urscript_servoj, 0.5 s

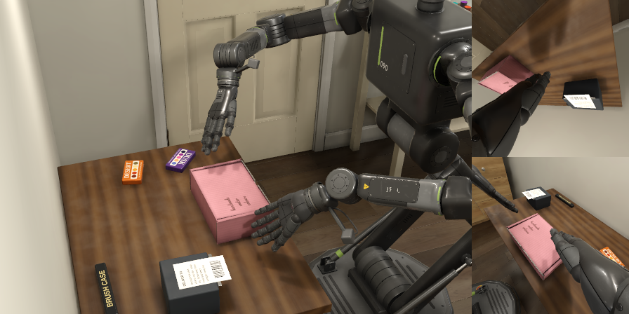R joints 58 47 -59 102 81 -65 26, 453 -119 909, -35 29 -89, 85 51 -17, 30, tips 55 104 74, 27 144 97, 4 154 102, -18 145 98, -40 121 88. L joints 60 65 -82 113 27 -30 -87, 545 252 908, 100 -4 -8, 9 54 84, 29, tips 55 -104 74, 27 -144 96, 5 -153 102, -18 -145 97, -40 -123 85. Torso joints 300. Base. Camera 896 1161 1772, -26 -78 -57, -95 32 0
servoj([1.0151, 0.8140, -1.0380, 1.7862, 1.4065, -1.1395, 0.4486]) # right
rq_move(175) # right
set_thumb([0.055, 0.104, 0.074]) # right
set_index([0.027, 0.144, 0.097]) # right
set_middle([0.004, 0.154, 0.102]) # right
set_ring([-0.018, 0.145, 0.098]) # right
set_little([-0.040, 0.121, 0.088]) # right
servoj([1.0516, 1.1336, -1.4329, 1.9676, 0.4695, -0.5213, -1.5103]) # left
rq_move(177) # left
set_thumb([0.055, -0.104, 0.074]) # left
set_index([0.027, -0.144, 0.096]) # left
set_middle([0.005, -0.153, 0.102]) # left
set_ring([-0.018, -0.145, 0.097]) # left
set_little([-0.040, -0.123, 0.085]) # left
set_torso([0.300])
set_base([0.000, 0.000, 0.0000])

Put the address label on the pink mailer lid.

servoj([1.0151, 0.8129, -1.0385, 1.7860, 1.4053, -1.1396, 0.4499]) # right
rq_move(176) # right
set_middle([0.004, 0.153, 0.102]) # right
set_ring([-0.018, 0.144, 0.098]) # right
set_little([-0.040, 0.123, 0.085]) # right
servoj([1.2083, 1.1773, -1.7139, 1.8480, 0.4534, -0.3029, -2.0879]) # left
set_index([0.027, -0.144, 0.097]) # left
set_little([-0.040, -0.123, 0.086]) # left
set_base([0.000, 0.000, -0.0001])
